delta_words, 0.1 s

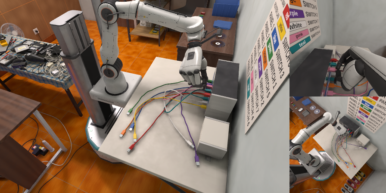R 256 583 592, 40 86 -33, -56 -5 -83, 0, tips 21 56 155, 28 75 157, 9 62 94, -14 58 84, -30 58 76. Base. Camera 698, -4 73 68, 100 5 0

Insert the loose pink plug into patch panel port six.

R right 9 up 2 near 4 tipaway 0t505515492i502484490m500501496r499501497l500501497 B500500500
